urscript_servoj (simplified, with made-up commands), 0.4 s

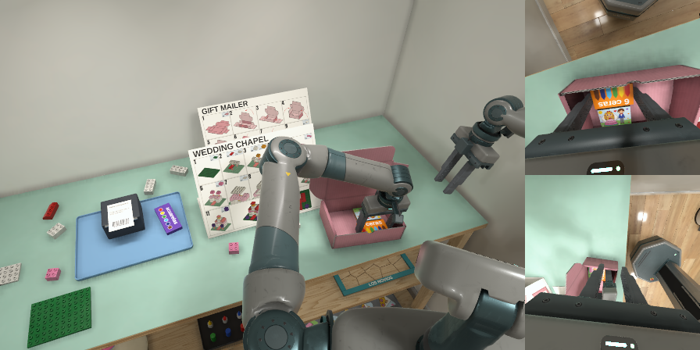R joints 112 39 -106 86 120 -82 -63, 648 -205 212, -8 25 -97, -96 -29 0, 41. L joints 98 8 -110 93 89 -73 102, 612 -35 21, 13 4 -99, -30 95 0, 94. Torso joints 602. Base. Camera -167 222 987, 71 10 -70, 13 -99 -1
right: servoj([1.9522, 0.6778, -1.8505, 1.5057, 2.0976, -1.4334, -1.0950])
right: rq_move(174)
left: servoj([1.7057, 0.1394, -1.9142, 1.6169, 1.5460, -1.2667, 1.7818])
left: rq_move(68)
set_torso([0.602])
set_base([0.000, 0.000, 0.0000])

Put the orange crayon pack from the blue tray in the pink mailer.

left: servoj([1.7053, 0.1375, -1.9139, 1.6142, 1.5476, -1.2680, 1.7805])
left: rq_move(38)
set_base([0.000, 0.000, 0.0001])
